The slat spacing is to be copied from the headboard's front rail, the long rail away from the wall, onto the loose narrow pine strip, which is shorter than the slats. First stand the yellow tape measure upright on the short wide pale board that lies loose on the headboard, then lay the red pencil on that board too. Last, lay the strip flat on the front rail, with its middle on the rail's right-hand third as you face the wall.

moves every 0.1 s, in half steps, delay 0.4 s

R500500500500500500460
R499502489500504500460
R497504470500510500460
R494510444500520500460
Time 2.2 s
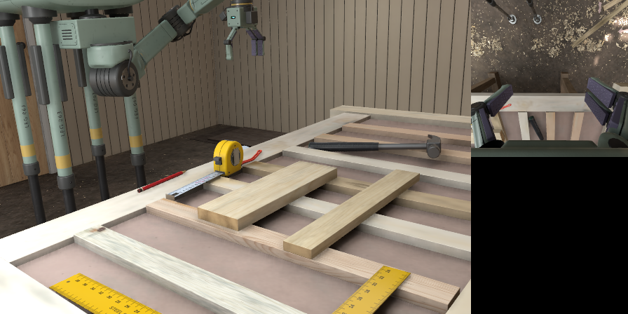C516 R507533624500600500565500576120e449505684

R491514422500528500460e542498472
R490516403500536500467e553494459
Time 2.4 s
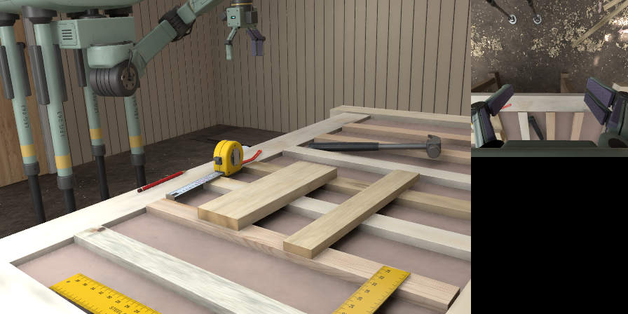C516 R507533624500600500565500576116e449505684

R489516389500540500500e563494449
R487518382500542500500e569496439
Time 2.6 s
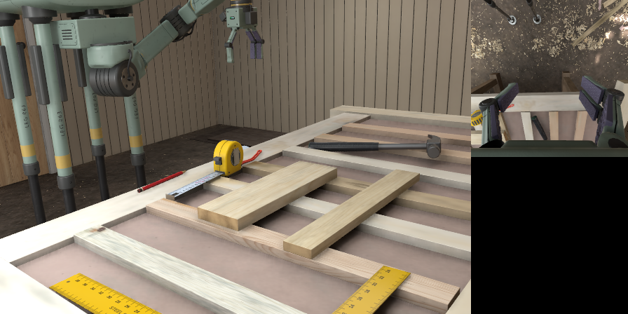C516 R506534620500600500569500573101e450505684

R486520380498544501500e570498432
R488520383498542501500e567500426
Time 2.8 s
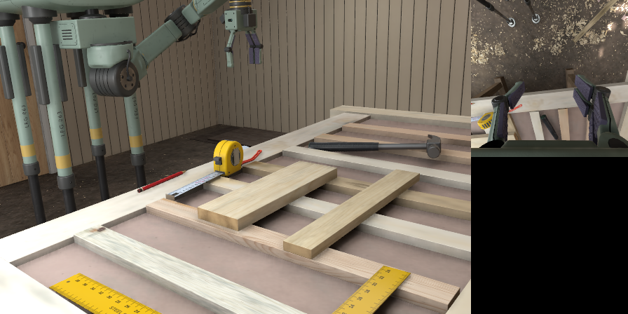C516 R505535611500600500576500565083e454505681

R488518383497542499500e564500421
R487518382499542498500e562502413
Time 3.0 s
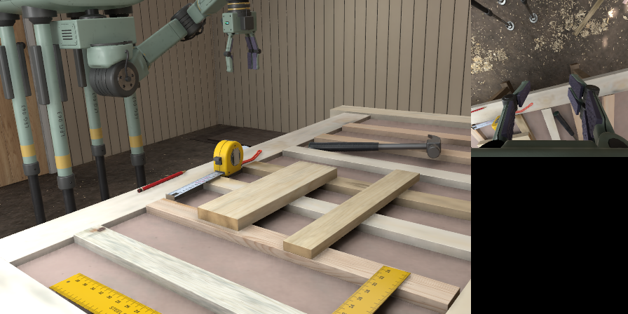C516 R504537599500600501585500552065e461504676

R487520382499542498500e557504409
R489520381498544501500e553506402
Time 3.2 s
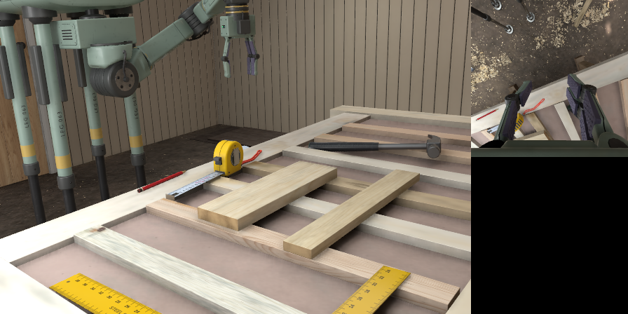C516 R503539587499600501592500538064e468504669

R488520383498544501500e546508401
R488520383499542498500e541512397
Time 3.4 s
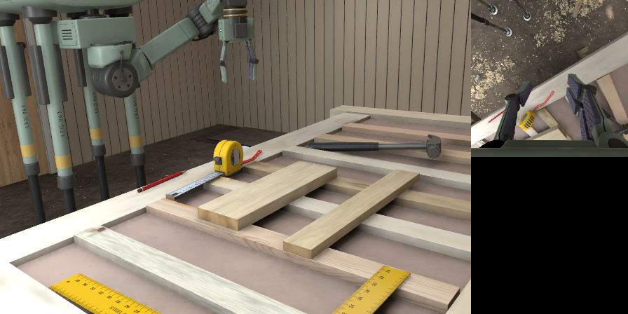C516 R501541575500600500597500524064e475504660

R486520380499542498500e534512392
R488526383497542499500e528516393
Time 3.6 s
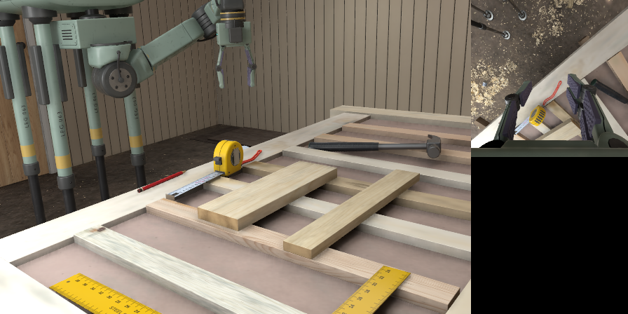C516 R500543563500600501600500509064e481504650

R490534387497542499500e522524396
R491542397497540499500e517526406
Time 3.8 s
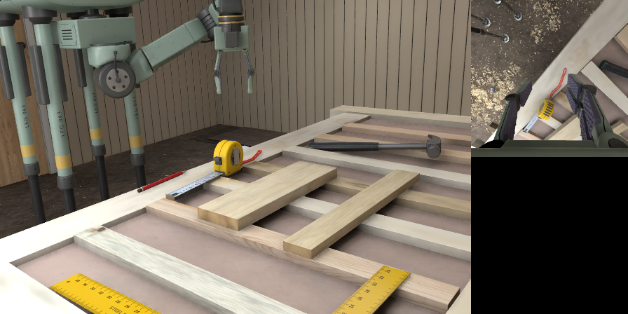C516 R499545551499600501600501493064e486505640

R492544415499536498500e509526422
R495540437499530498500e506524442
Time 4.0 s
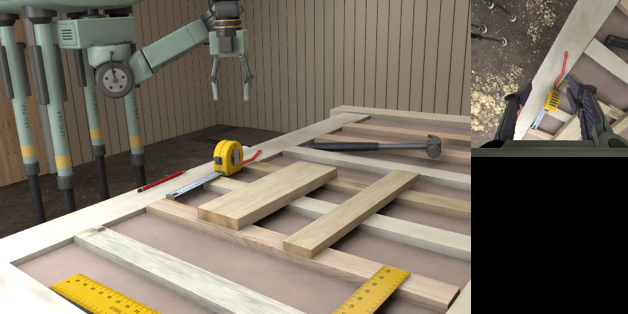C516 R497547538500600501598501479064e489506628

R496534456498522501500e505522463
R501524472498514501500
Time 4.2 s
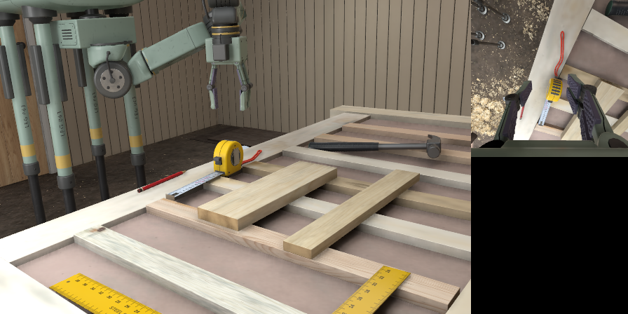C516 R496551527500600501593500464064e492508617

R500514484497508499500
R501506493499504498500
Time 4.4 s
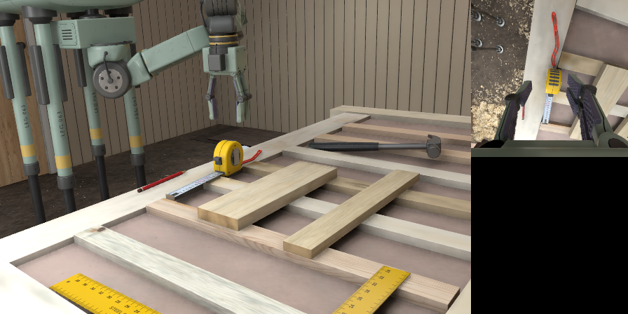C516 R495556519500600501588500453064e493511608

hold
hold
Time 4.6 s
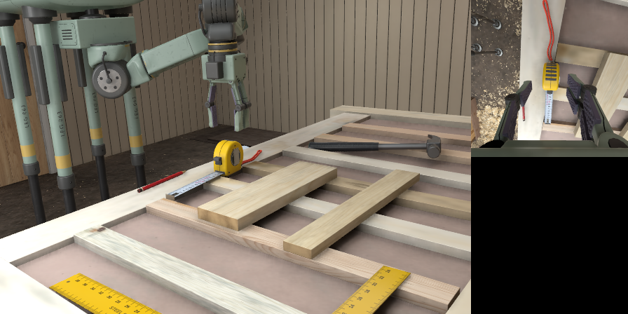C516 R494559515499600501584501446064e493513604

hold
R500500500
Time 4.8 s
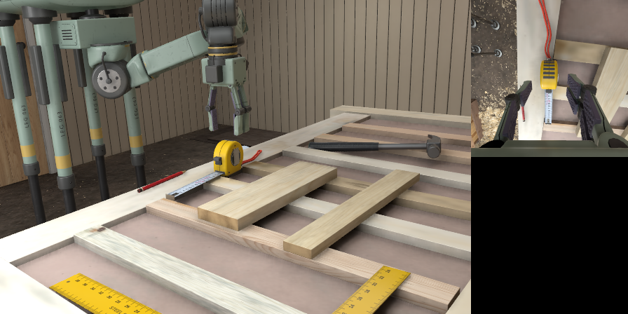C516 R495560513500600500583500444064e493514602

R500504500500500500494
R498516501
R498530501
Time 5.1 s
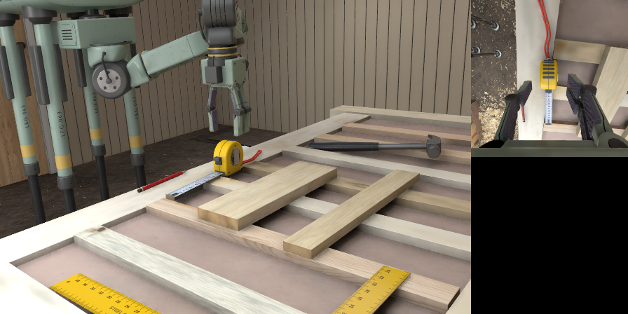C516 R495560513500600500583500444064e494514602

R498544501
R498552501
R501552502e507522508
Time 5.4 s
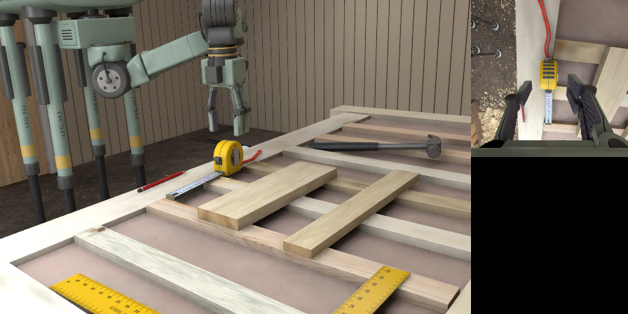C516 R495560513500600500583500444063e494514602

R500550500e506518506
R500544500
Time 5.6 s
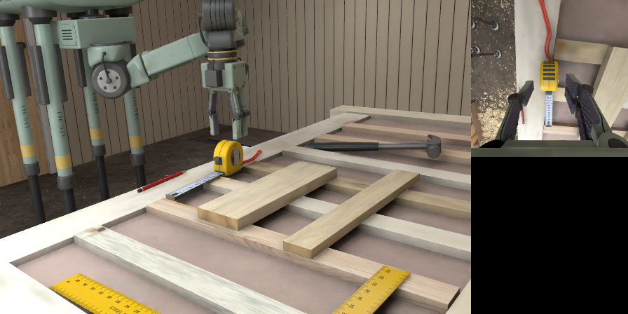C516 R494563513500600500583500444058e494516602

R500532500
R500518500
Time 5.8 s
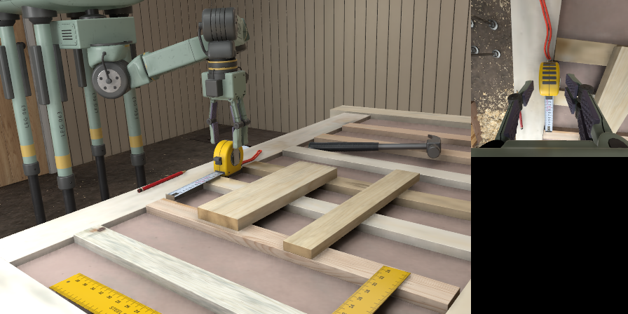C516 R494568513500600500583500444058e495519603

hold
hold
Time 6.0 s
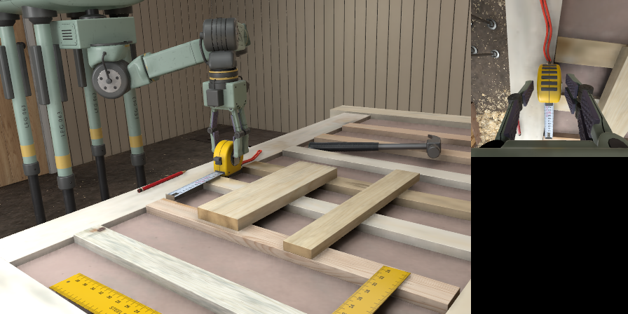C516 R494574513500600500583500444058e496520603

R500498500500500500469
hold
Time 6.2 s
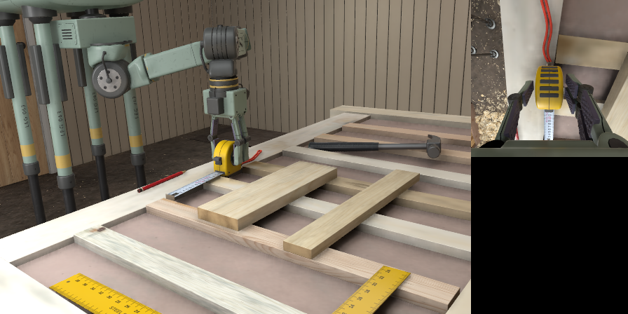C516 R494577513500600500583500444058e496522603

hold
hold
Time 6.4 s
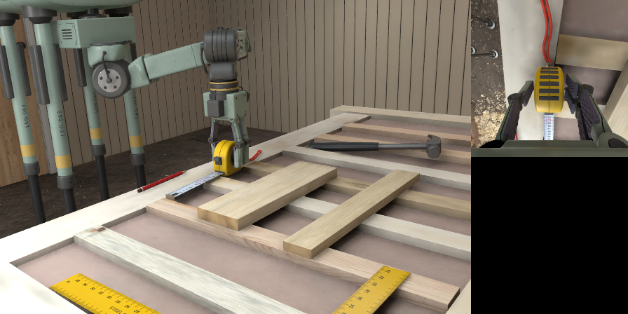C516 R494578513500600500583500444058e496523603

hold
hold
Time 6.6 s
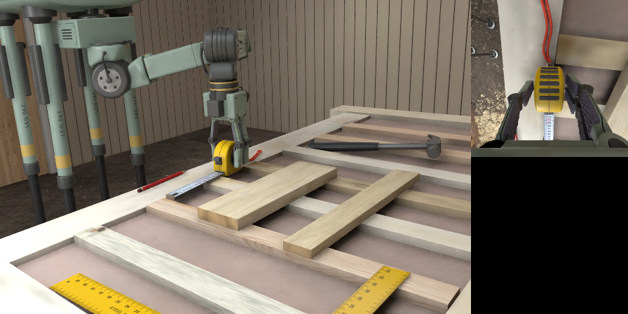C516 R494578513500600500583500444058e496523603

hold
hold
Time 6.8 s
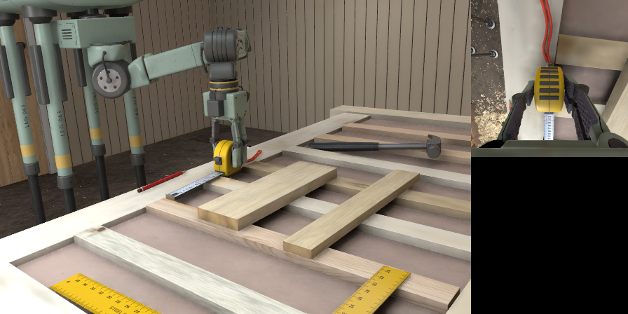C516 R494578513500600500583500444044e496523603

hold
hold
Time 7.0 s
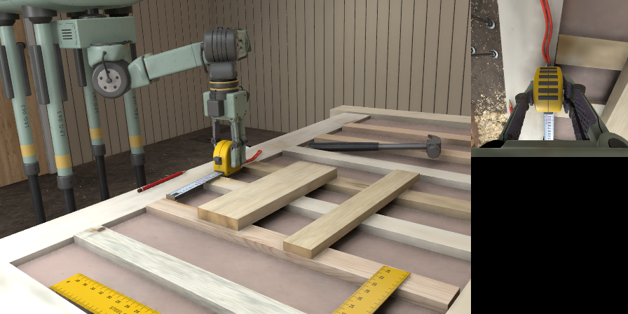C516 R494578513500600500583500444041e496523603

R500482500
R502462499
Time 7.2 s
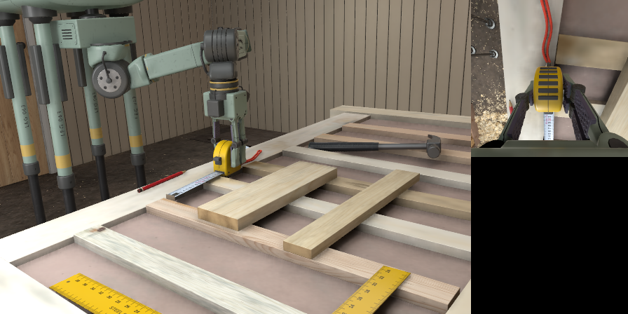C516 R494578513500600500583500444041e496523603

R512436493e491468491
R526426485500502500500e488464479
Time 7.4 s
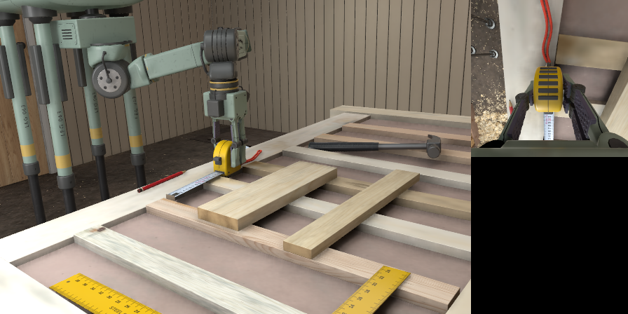C516 R494578513500600500583500444041e496523603

R553436468500506500500e488476461
R576460456500510500500e489494442
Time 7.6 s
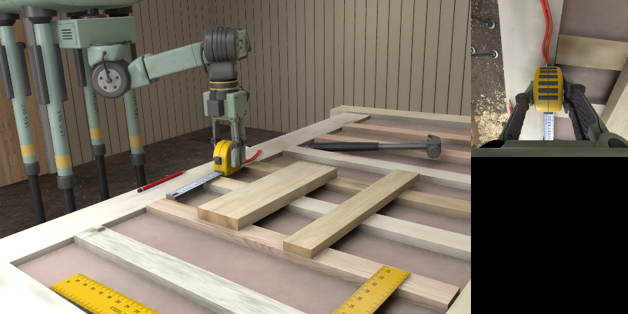C516 R494577513500600500583500444040e496522603

R590486448500510500500e486504430
R593500446499510498500e483510425
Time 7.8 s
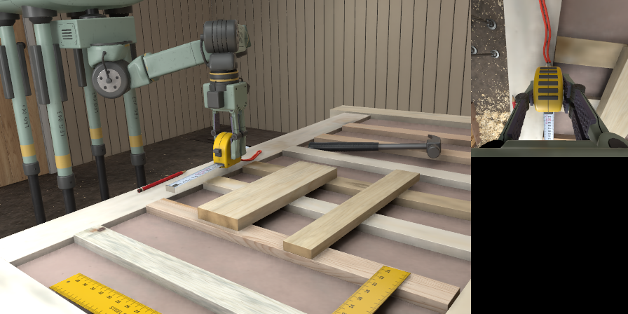C516 R495572513500600500583500444040e495520603

R592508440498512497500e477514412
R578514434498512497500e467518399
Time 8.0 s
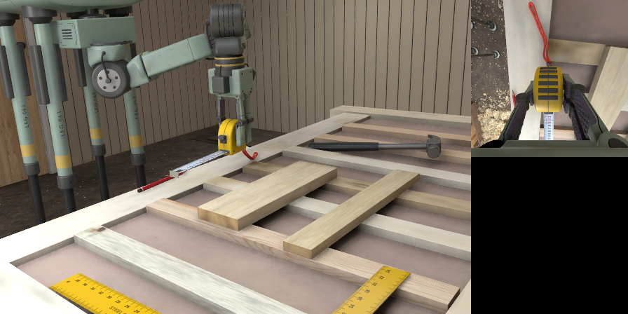C516 R500564510500600500582500443040e494517599

R544524430e463518400
R511532430
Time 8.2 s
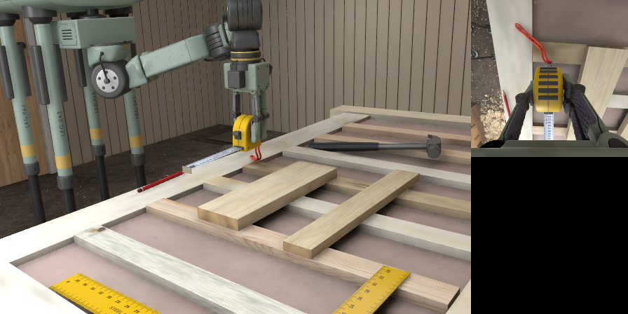C516 R509562505499600501580501440040e493517592

R492530445
R490526465
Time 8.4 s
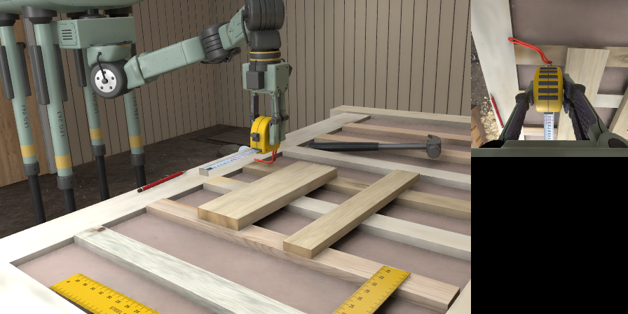C516 R516563501499600501578501437040e490519582

R493520483
R499514494500500500500
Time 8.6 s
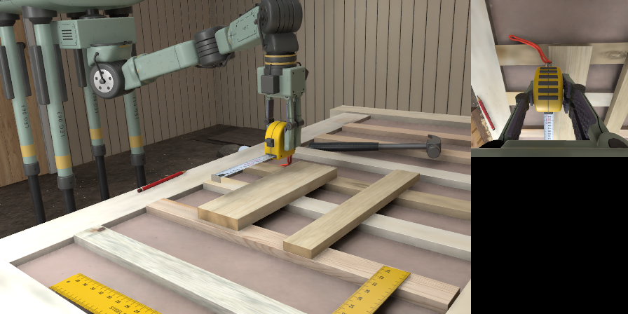C516 R524565492499600500575501434040e486521572

R500506500
hold
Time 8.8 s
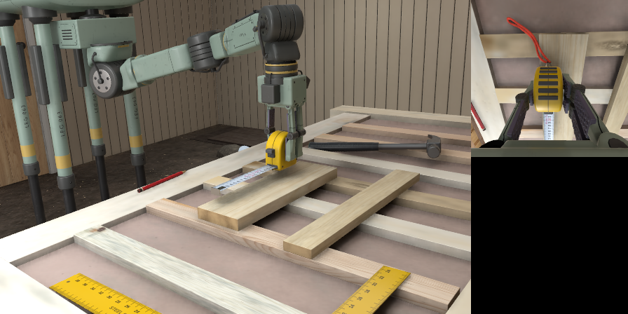C516 R523568486500600500575500434040e483523565

hold
hold
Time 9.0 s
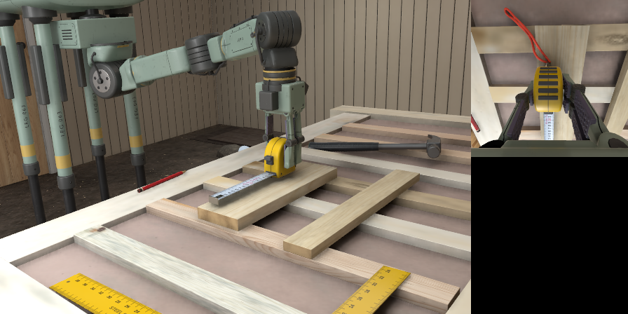C516 R522571484500600500575500434040e482524563

R500502500500500500520
hold
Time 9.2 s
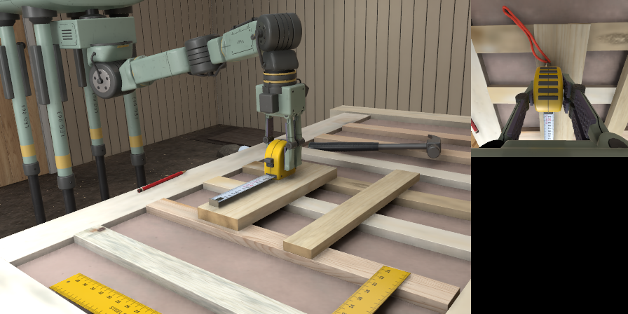C516 R522571484500600500575500434040e482525563

hold
hold
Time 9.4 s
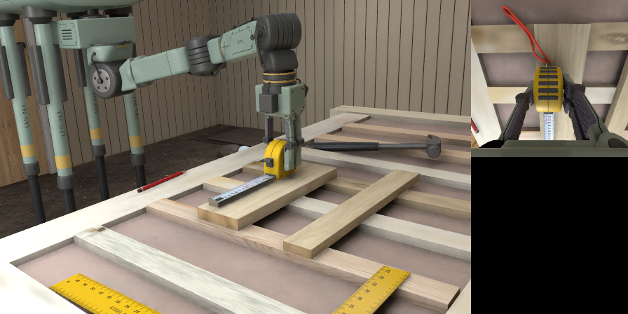C516 R522571484500600500575500434040e482525563

hold
hold
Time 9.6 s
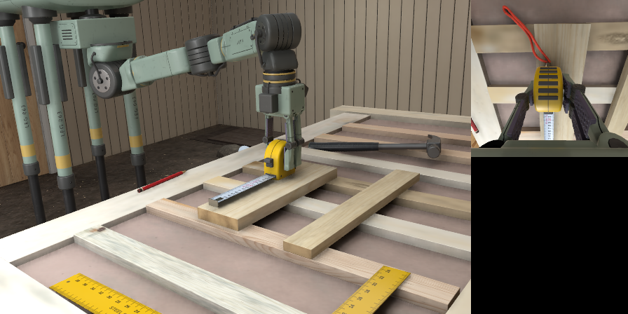C516 R522571484500600500575500434042e482525563

hold
hold
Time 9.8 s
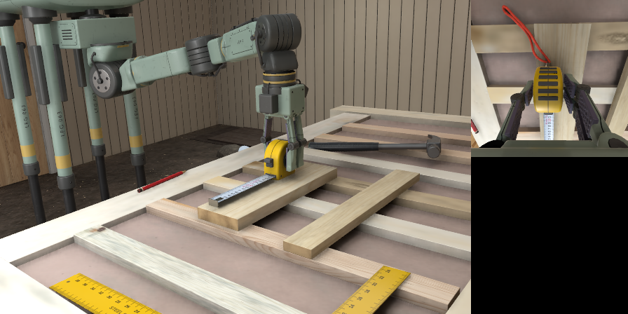C516 R522572484500600500575500434056e482525563

R495482496
R491460491
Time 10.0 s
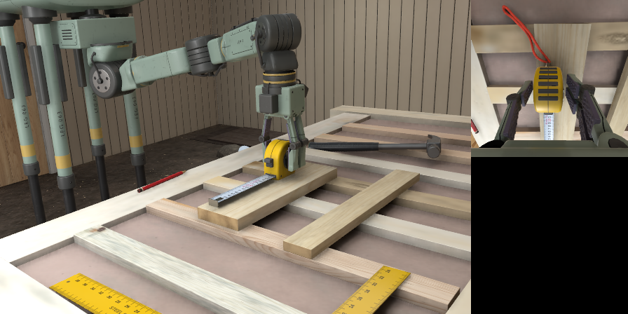C516 R522572484500600500575500434061e482525563

R482432485
R473418485
R446430493500498500500e493458508
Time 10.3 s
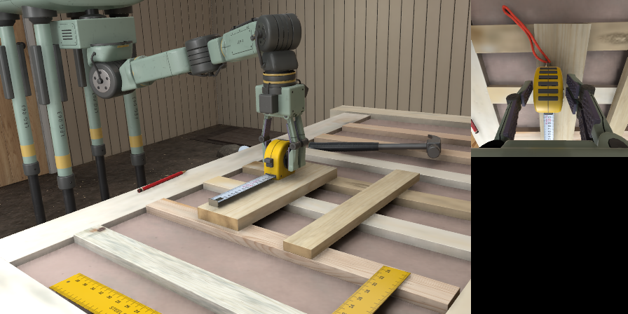C516 R522572484500600500575500434061e482525563

R418456509500496500466
R402488525
